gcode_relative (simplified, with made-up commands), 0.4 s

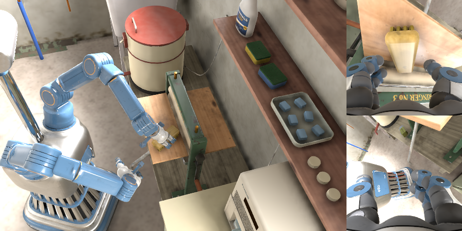R 469 -73 855, -20 65 -73, 83 -29 -49, 71, tips 0 -72 116, 15 22 118, -15 22 118. L 564 105 920, 23 41 -88, -86 50 0, 71, tips 0 48 116, 15 -46 117, -15 -46 117. Camera 784 -669 2163, -13 58 -80, 97 26 3

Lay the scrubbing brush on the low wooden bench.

T1 G91 G1 X3.2 Y0.4 Z-0.3 A0.4 B3.4 C-5.9 S70.7
T2 G91 G1 X7.0 Y10.7 Z-24.2 A0.0 B0.0 C0.0 S71.9
